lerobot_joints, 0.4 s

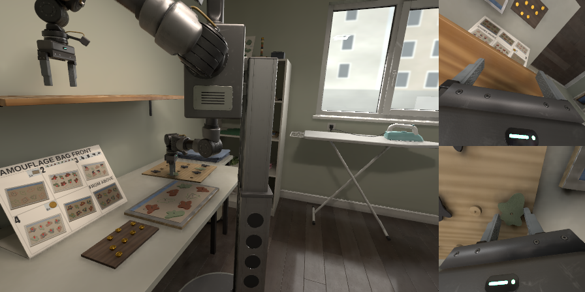R joints -3 0 35 97 17 -94 -51, 316 -470 28, 0 0 -100, 0 100 0, 49. L joints 125 8 -113 84 -78 36 163, 550 99 540, 0 0 -100, 0 100 0, 110. Torso joints 879. Base. Camera 14 881 524, 1 -97 -23, -100 -2 2
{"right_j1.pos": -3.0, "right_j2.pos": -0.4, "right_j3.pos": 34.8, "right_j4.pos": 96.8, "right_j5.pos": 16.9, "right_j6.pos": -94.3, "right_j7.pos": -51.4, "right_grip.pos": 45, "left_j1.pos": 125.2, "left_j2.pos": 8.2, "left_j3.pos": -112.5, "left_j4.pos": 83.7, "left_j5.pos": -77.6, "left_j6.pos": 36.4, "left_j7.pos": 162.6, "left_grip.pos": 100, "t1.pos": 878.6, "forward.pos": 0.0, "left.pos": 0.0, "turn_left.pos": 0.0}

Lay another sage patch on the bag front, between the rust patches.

{"right_j1.pos": -3.3, "right_j2.pos": -0.1, "right_j3.pos": 34.2, "right_j4.pos": 98.4, "right_j5.pos": 17.0, "right_j6.pos": -95.7, "right_j7.pos": -50.9, "right_grip.pos": 35, "left_j1.pos": 125.2, "left_j2.pos": 8.2, "left_j3.pos": -112.5, "left_j4.pos": 83.8, "left_j5.pos": -77.6, "left_j6.pos": 36.4, "left_j7.pos": 162.6, "left_grip.pos": 100, "t1.pos": 878.6, "forward.pos": 0.0, "left.pos": 0.0, "turn_left.pos": 0.0}
